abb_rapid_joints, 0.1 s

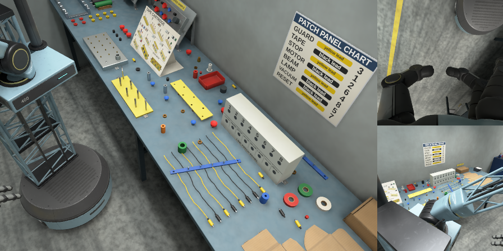R joints 71 45 18 119 -37 21 -114, 367 -460 85, 0 0 -100, 0 100 0, 26, tips 0 -26 158, 30 124 157, 0 23 160, -30 124 157. Torso joints 672. Base. Camera 1233 -432 1228, -33 56 -76, 82 56 6
MoveAbsJ [71.3,44.6,18.0,119.5,-36.7,21.3,-113.5], vmax, fine, tool0;
g_MoveTo 25.6;
Set_thumb [0.0,-25.7,157.7];
Set_index [30.3,124.5,157.0];
Set_middle [0.0,23.2,160.1];
Set_ring [-30.3,124.5,157.0];
Set_torso [671.7];
Set_base [0.0,0.0,0.0];

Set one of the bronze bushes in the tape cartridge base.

MoveAbsJ [68.2,43.5,17.6,121.6,-37.5,20.1,-112.0], vmax, fine, tool0;
Set_thumb [0.0,-25.9,157.6];
Set_index [30.3,124.4,157.2];
Set_middle [0.0,23.1,160.3];
Set_ring [-30.3,124.4,157.2];
